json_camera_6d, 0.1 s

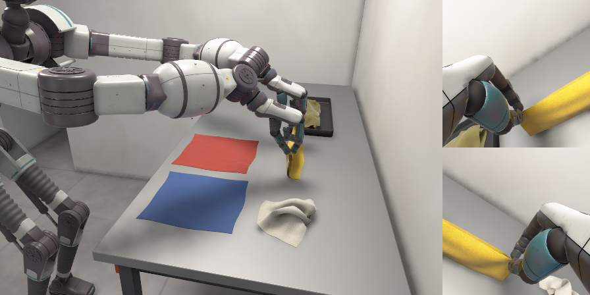R 206 4 1078, 19 90 39, 95 -7 -30, 0, tips 22 48 152, 25 67 153, 9 55 79. L 259 -92 1268, 20 90 38, -95 8 31, 0, tips 22 -50 152, 28 -66 154, 9 -56 79. Base. Camera 1435, 0 -90 -44
{"right": {"position": [0.206, 0.004, 1.078], "rotation": [0.238, -0.432, 0.870, 0.952, -0.075, -0.298], "gripper": 0.000, "thumb": [0.022, 0.048, 0.152], "index": [0.025, 0.067, 0.153], "middle": [0.009, 0.055, 0.079]}, "left": {"position": [0.259, -0.092, 1.268], "rotation": [-0.244, 0.422, -0.873, -0.949, 0.082, 0.305], "gripper": 0.000, "thumb": [0.022, -0.050, 0.152], "index": [0.028, -0.066, 0.154], "middle": [0.009, -0.056, 0.079]}, "base": [0.000, 0.000, 0.000]}

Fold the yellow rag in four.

{"right": {"position": [0.193, 0.014, 1.087], "rotation": [0.238, -0.435, 0.868, 0.940, -0.121, -0.318], "gripper": 0.000, "thumb": [0.024, 0.066, 0.145], "index": [0.028, 0.050, 0.146], "middle": [0.009, 0.055, 0.079]}, "left": {"position": [0.245, -0.081, 1.277], "rotation": [-0.245, 0.425, -0.871, -0.937, 0.129, 0.326], "gripper": 0.000, "thumb": [0.024, -0.069, 0.144], "index": [0.029, -0.048, 0.146], "middle": [0.009, -0.056, 0.079]}, "base": [0.000, 0.000, 0.000]}
